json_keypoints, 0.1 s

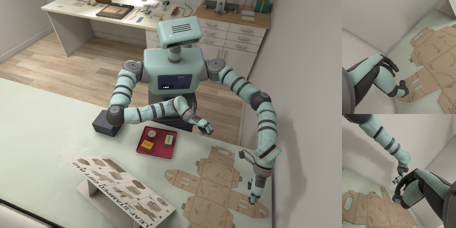R 469 129 153, 45 45 -77, 63 44 64, 0, tips 15 33 90, 17 42 91, 5 36 58. L 726 245 105, 0 0 -100, -96 28 0, 16, tips 14 -19 90, 14 -60 91, 5 -37 62. Base. Camera 941 -102 872, -65 7 -76, 8 100 2
{"right": {"points": [414.4, 74.6, 244.9, 462.6, 124.7, 146.7, 475.3, 133.5, 159.4], "thumb": [14.5, 32.7, 90.2], "index": [16.6, 42.1, 91.1], "middle": [5.5, 36.5, 57.7]}, "left": {"points": [726.0, 245.2, 225.3, 708.3, 250.2, 105.3, 743.3, 240.1, 105.3], "thumb": [13.6, -19.2, 90.4], "index": [14.2, -59.8, 91.2], "middle": [5.1, -36.7, 62.4]}, "base": [0.0, 0.0, 0.000]}

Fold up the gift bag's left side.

{"right": {"points": [414.4, 74.0, 246.2, 463.0, 124.2, 148.1, 475.6, 133.0, 160.9], "thumb": [14.7, 34.3, 89.3], "index": [17.0, 40.0, 89.8], "middle": [5.5, 36.5, 57.6]}, "left": {"points": [726.1, 245.6, 226.8, 708.3, 250.6, 106.9, 743.3, 240.4, 106.8], "thumb": [13.6, -19.1, 90.4], "index": [14.0, -60.2, 91.3], "middle": [5.9, -36.7, 62.5]}, "base": [0.0, 0.1, 0.000]}
